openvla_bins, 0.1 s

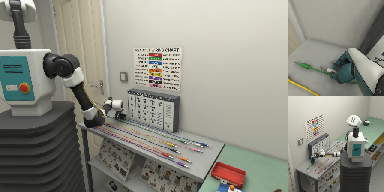R -222 182 1478, -40 75 53, 61 -21 76, 6, tips 17 28 125, 17 54 126, 6 44 74, -10 40 66, -22 39 60. Base. Camera 595, -2 -96 -28

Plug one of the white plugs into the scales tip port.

128 128 128 128 128 128 0 128 132 127 128 128 128 128 128 128 128 128 128 128 128 128 128 128 128
